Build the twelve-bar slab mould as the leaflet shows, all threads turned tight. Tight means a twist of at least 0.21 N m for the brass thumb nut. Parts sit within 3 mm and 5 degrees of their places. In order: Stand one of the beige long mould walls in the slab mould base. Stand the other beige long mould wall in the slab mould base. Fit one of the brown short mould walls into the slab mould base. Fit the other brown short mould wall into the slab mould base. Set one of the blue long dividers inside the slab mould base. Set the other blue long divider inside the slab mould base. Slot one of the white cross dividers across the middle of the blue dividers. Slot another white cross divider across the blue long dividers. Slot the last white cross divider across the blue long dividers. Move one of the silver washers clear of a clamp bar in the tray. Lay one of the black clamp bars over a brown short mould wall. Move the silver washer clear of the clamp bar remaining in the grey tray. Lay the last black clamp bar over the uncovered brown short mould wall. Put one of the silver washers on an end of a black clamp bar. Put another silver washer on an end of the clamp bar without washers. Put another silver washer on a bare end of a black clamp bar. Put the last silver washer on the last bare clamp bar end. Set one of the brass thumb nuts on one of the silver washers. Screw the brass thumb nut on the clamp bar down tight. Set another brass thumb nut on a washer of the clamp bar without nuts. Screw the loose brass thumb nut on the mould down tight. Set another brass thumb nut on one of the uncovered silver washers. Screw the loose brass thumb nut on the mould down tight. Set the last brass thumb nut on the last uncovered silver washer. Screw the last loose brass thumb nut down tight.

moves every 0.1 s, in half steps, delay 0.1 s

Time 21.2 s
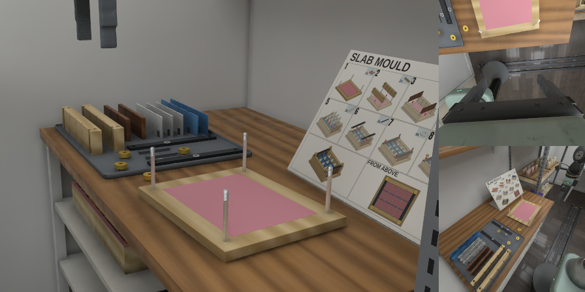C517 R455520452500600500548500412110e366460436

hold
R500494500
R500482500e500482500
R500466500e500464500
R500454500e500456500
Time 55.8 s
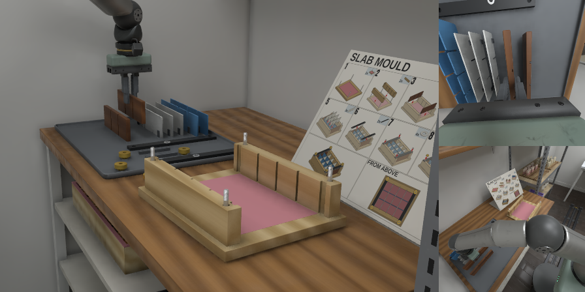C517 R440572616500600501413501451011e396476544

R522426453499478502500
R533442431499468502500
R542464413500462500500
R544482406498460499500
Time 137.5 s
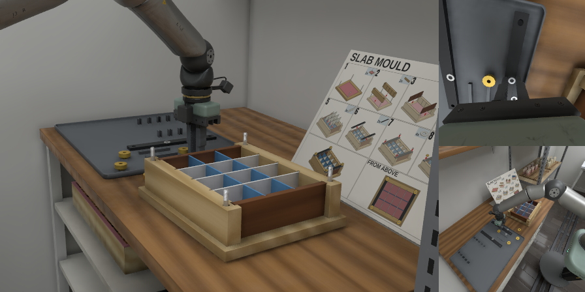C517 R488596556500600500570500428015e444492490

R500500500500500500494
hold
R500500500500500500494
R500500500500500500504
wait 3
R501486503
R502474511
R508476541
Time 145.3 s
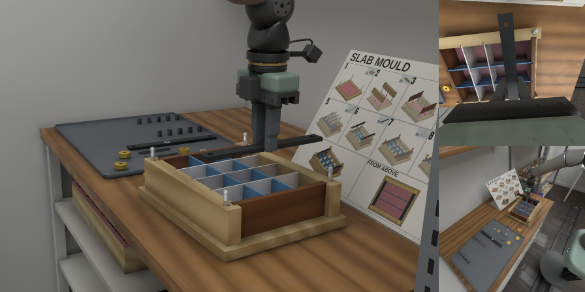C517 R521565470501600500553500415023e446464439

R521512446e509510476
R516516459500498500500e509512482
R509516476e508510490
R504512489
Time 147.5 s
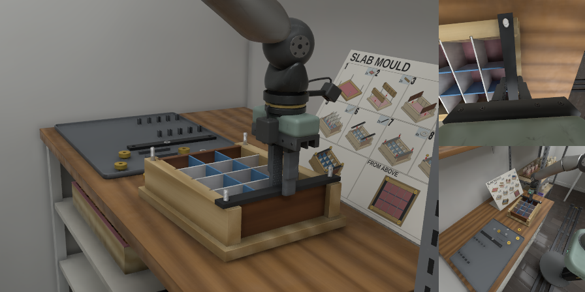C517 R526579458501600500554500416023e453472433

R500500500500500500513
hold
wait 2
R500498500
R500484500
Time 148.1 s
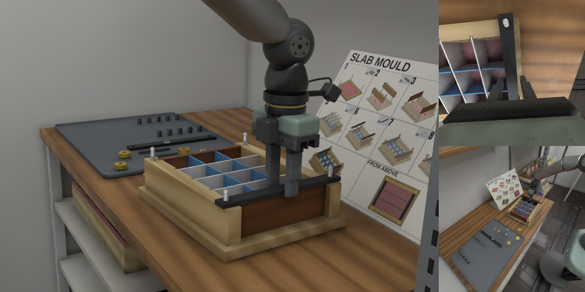C517 R526579458501600500554500416036e453472433

R496470505500500500488
R483462532501498498500
R471464564500494500500
R464474583500492500500
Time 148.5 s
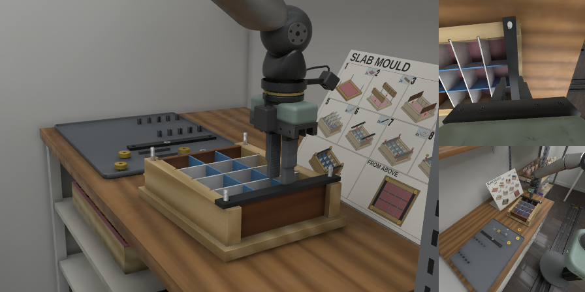C517 R524572462501600500555499417024e449467436

R459488591500490500500
R456496594499490502500
R457498595499490502500
R457500595500490500500
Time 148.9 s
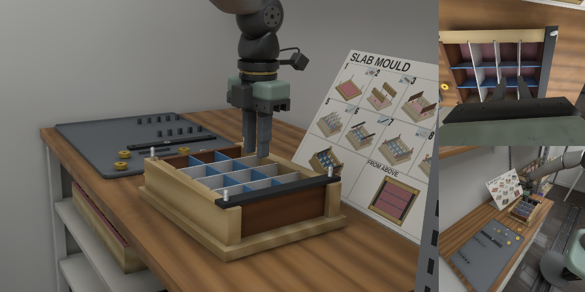C517 R515569480501600500560499420024e446465443

R457500595502490501500
R457500595502490501500
R458500593500490500500e495506541
R457500595500490500500
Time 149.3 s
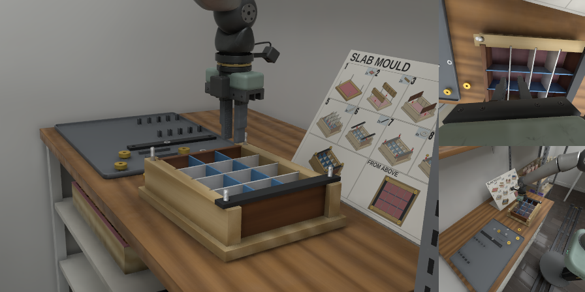C517 R505569504501600500567500426024e444465456

R457500595500490500500
R456500594500490500500
R458500593500490500500
R458502593500490500500
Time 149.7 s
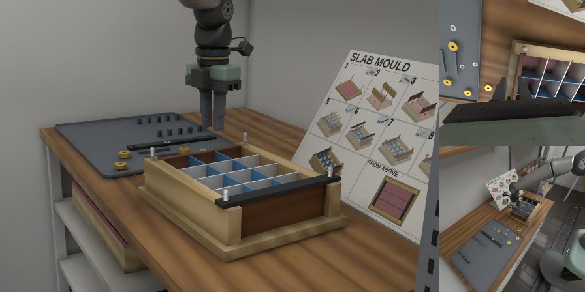C517 R496569522501600500572500431024e442466464

R457500595500490500500
R457500595500490500500
R457500595500490500500
R457500595502490501500
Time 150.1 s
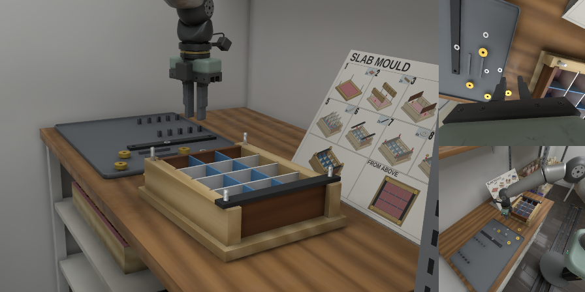C517 R485569546500600500578499437024e439473480

R457500595502490501500
R458506593500490500500
R459514591500490500500
R462528584500492500500e489558556
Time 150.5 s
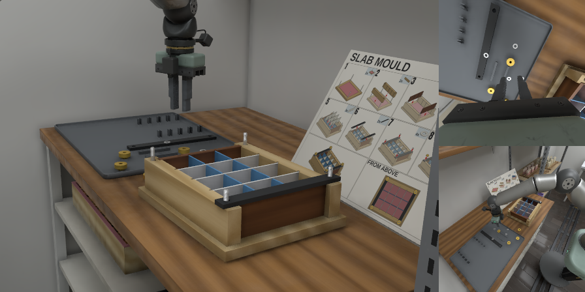C517 R476570567500600500583500444024e435482494

R466542573500492500500
R476554553
R485558535503496499500
R493552519
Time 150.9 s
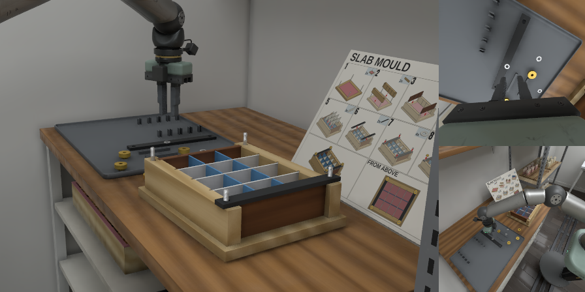C517 R469580581500600500585500448024e434495503

R496544509
R499530504500500500500
R502518501
R500508500
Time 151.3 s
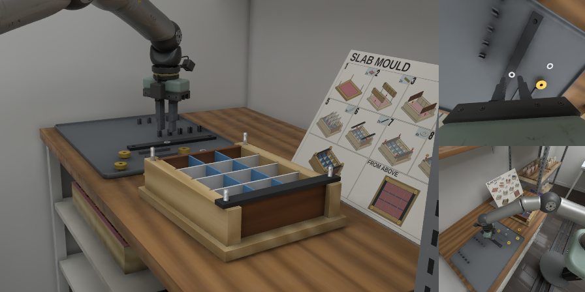C517 R468589583500600500586500448024e434500505

hold
hold
hold
hold
R500512500
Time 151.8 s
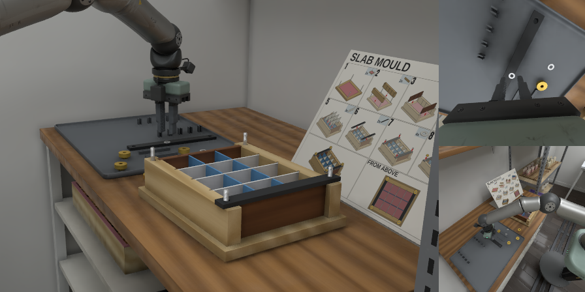C517 R468589583500600500586500448024e434500505

R500524500
R500524500
R500518500
R500516500
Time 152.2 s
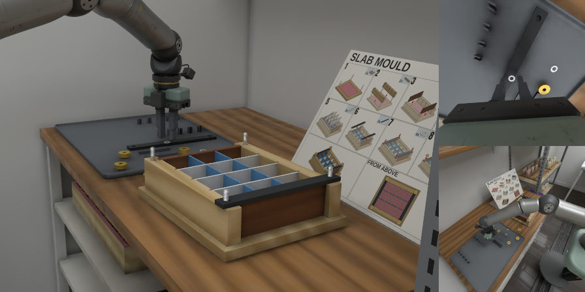C517 R468593583500600500586500448024e434502506

R500514500
hold
hold
R500500500500500500493
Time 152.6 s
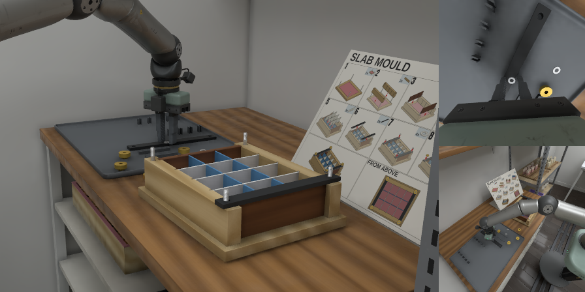C517 R468596583500600500586500448024e434503506

hold
hold
R500500500500500500493
hold
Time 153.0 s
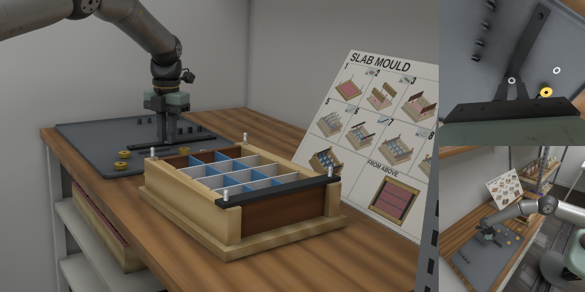C517 R468596583500600500586500448014e434503506

R500500500500500500495
hold
R500500500500500500494
R500500500500500500504
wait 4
R500488500
R506476496
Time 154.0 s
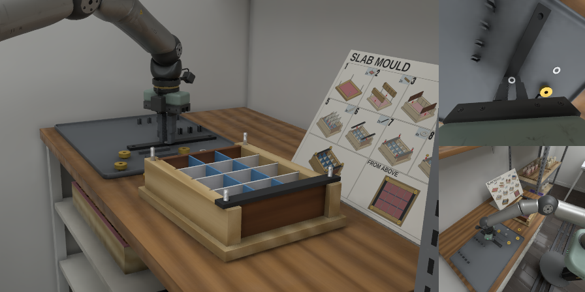C517 R468595583500600500586500448014e434503506

R523476483
R541488471
R544502470
R532516478
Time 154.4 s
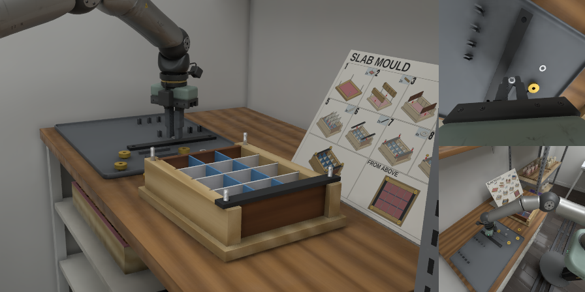C517 R475592578500600500586500448014e437501502

R517524489
R506524496
R501518498
R500512500
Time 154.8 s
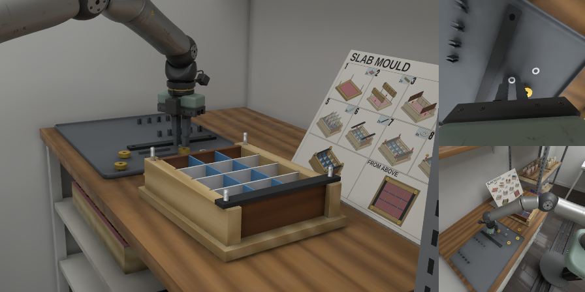C517 R477597576500600500586500448014e439503502

R499506502
hold
R500500500
hold
R500500500500500500511
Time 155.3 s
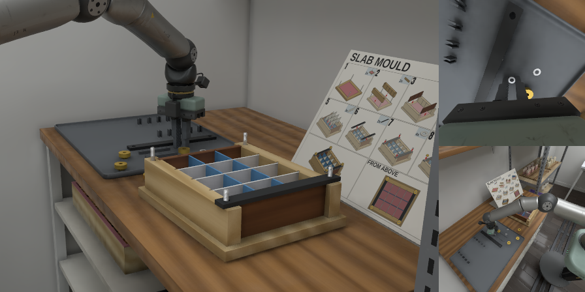C517 R477597577500600500586500448014e439504502

hold
hold
hold
R500498500
R500486500
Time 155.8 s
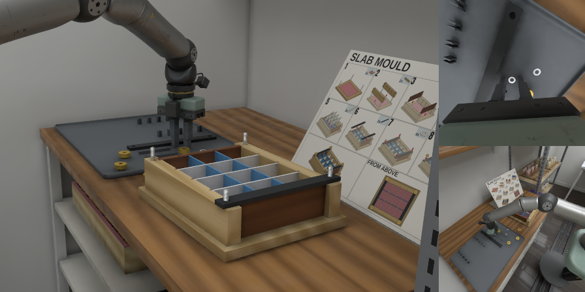C517 R477597577500600500586500448025e439504502

R499474502500504500509
R492464516500522500500
R482464530500542500500
R480474535500550500500
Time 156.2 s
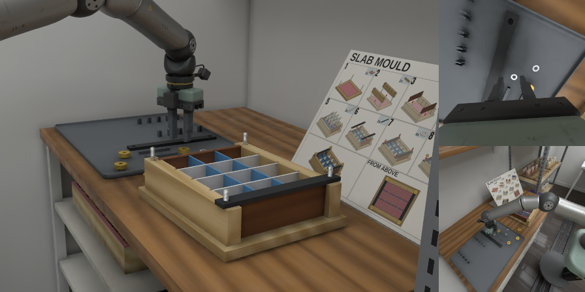C517 R475590580500600500576500435034e436501504

R482486532500548500500
R486498527500540500500
R488502521500530500500
R492508514500518500500
